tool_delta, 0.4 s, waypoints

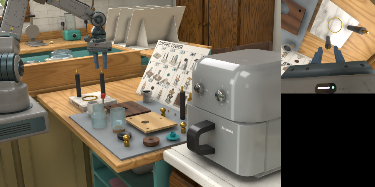R -207 353 1751, -1 100 0, -90 -1 43, 34. Base. Camera 1422, -1 27 96, 100 5 0

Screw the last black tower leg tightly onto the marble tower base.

R518441468500500447506 B500500500
